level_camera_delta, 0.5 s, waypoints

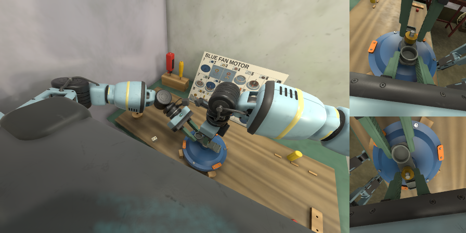R 133 436 250, 0 100 -1, 66 1 75, 27. L 91 463 281, 69 47 -55, -62 -1 -79, 33. Base. Camera 577, 0 77 64, 100 0 0

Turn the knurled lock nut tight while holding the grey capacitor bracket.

R500500500500600499492 L500500500500500500496 B500500500
